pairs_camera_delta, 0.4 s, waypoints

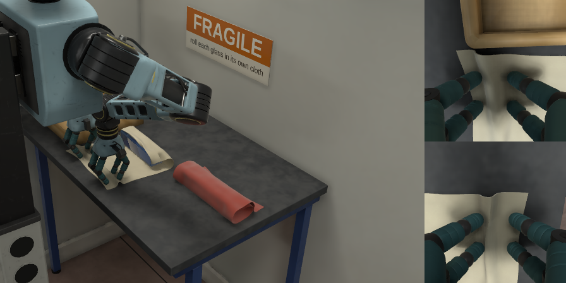R -297 97 1562, -5 86 50, -79 27 -55, 25, tips 18 -20 131, 19 22 131, -19 21 131, -19 -21 131. L -400 26 1676, -5 86 50, 79 -27 54, 26, tips 19 20 131, 19 -22 131, -19 -21 131, -19 21 131. Base. Camera 896, 5 -86 -50

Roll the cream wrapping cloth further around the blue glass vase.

R: position x=+6 y=-1 z=+4 rotation rx=-0.1 ry=+0.1 rz=-0.1 grip=-12 thumb thumb_x=+0 thumb_y=+6 thumb_z=+0 index index_x=+0 index_y=-6 index_z=+0 middle middle_x=+0 middle_y=-5 middle_z=+0 ring ring_x=+0 ring_y=+6 ring_z=+0 | L: position x=+6 y=+0 z=+6 rotation rx=+0.1 ry=-0.1 rz=+0.0 grip=-12 thumb thumb_x=+0 thumb_y=-8 thumb_z=+0 index index_x=+0 index_y=+5 index_z=+0 middle middle_x=+0 middle_y=+6 middle_z=+0 ring ring_x=+0 ring_y=-6 ring_z=+0 | base forward=+0 left=+0 turn_left=+0.0
